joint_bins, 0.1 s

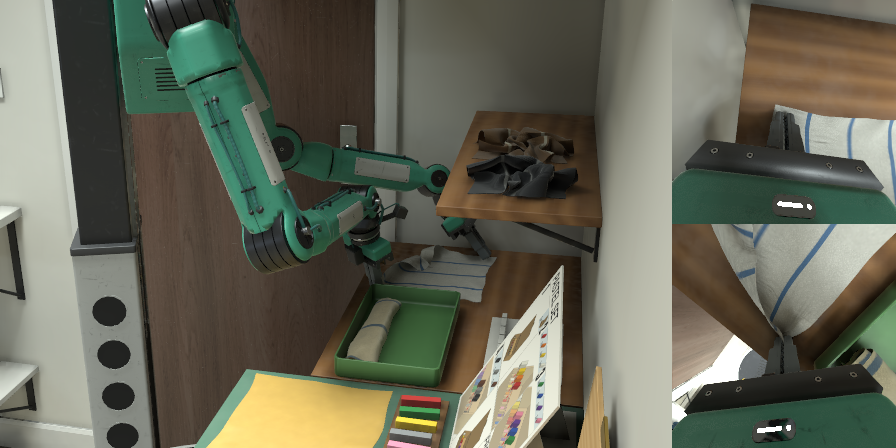R joints 18 15 -65 90 16 -70 35, 431 17 819, 22 17 -96, 47 -88 -5, 2. L joints 22 -7 6 56 15 -46 -41, 712 146 817, 54 -29 -79, -47 -88 0, 4. Torso joints 882. Base. Camera 113 -1744 1629, 12 93 -35, 99 -13 -1

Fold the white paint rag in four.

128 128 128 128 128 128 128 0 126 128 128 134 127 124 129 16 128 128 128 128
